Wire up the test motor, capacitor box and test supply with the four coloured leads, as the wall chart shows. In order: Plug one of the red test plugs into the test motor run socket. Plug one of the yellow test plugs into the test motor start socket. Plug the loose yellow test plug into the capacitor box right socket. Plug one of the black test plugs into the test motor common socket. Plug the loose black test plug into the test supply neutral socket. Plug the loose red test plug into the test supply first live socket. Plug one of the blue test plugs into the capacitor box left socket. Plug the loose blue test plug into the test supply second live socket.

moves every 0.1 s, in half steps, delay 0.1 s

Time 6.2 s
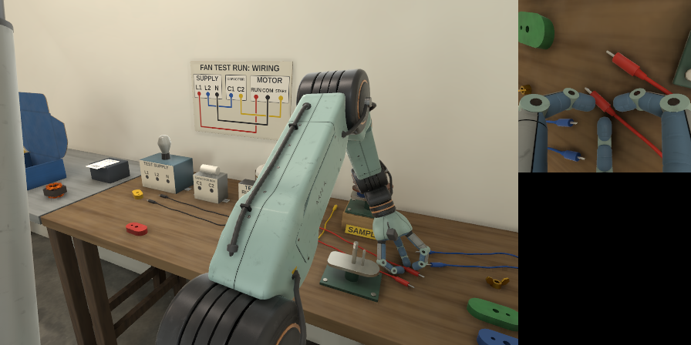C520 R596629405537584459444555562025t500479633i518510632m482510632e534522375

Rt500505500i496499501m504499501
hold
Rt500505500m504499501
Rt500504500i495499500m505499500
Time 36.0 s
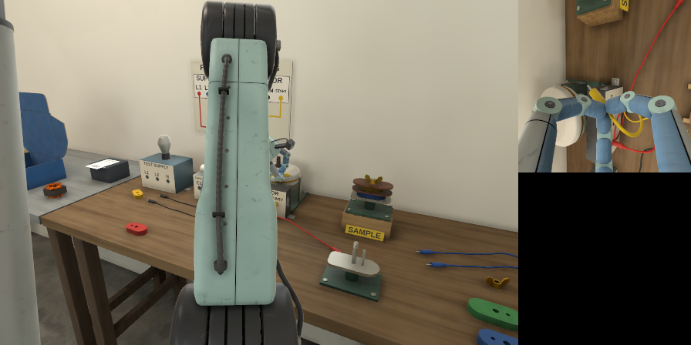C520 R515587462549581533432559456001t500493630i510504633m491504633e495500362

R381500514502472497500
R385504519502472497500
R385506523502472497500
R389512528504474498500
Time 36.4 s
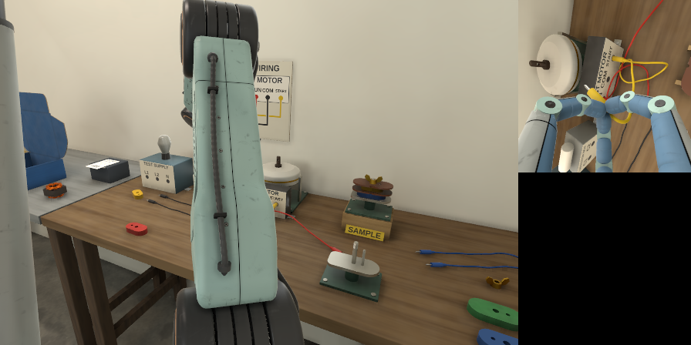C520 R490587465543579544444562444001t500493630i510504633m492504633e487501362

R392522530504474498500
R397540533504474498500m511495492
R403556535503476499500t500504498i488495491m512494491
R420570539503478499500t500505497i487495490m513493490
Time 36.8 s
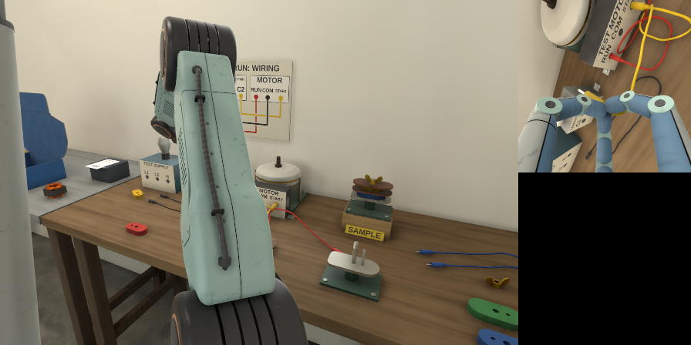C520 R466592472536577553458564436001t500493630i510503633m492504633e478507368

R435580541504482501500t500506496i485495488m514492489
R459582545503488499500
R482572546502494501500
R499556542502496501500
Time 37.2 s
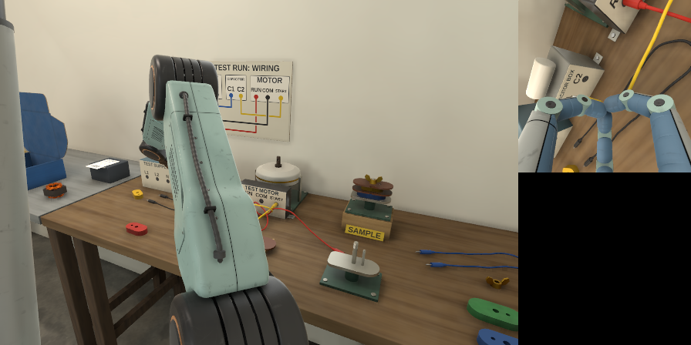C520 R452609481530575558467566432001t500494630i511502633m493504633e470520377

R507538533
R505518518
hold
hold
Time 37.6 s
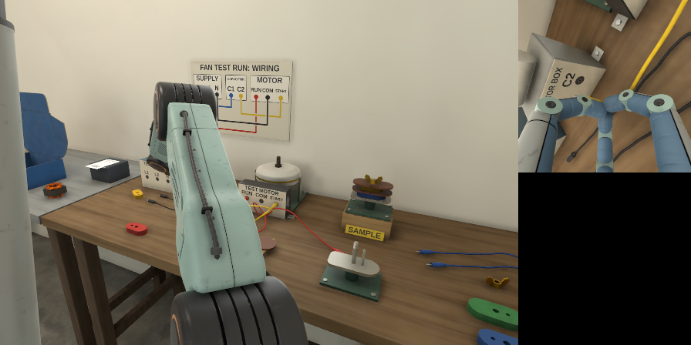C520 R452618488528575559468566432001t500494630i511501633m493505633e469528383

hold
R493500486
R488498471499496502500
R483498453496490502500
